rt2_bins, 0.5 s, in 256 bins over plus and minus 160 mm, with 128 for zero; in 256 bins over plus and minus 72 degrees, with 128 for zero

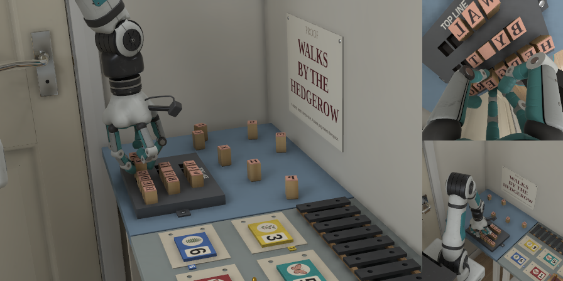R 422 129 54, 2 -2 -100, -99 13 -3, 16, tips 0 -23 147, 26 -9 108, 7 10 147, -7 10 146, -26 -8 108. Camera 107 -1126 559, 33 88 -34, 93 -37 -6

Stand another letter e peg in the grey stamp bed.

0 128 128 117 128 128 128 253 128 128 128 128 128 128 128 128 128 128 128 128 128 128 128
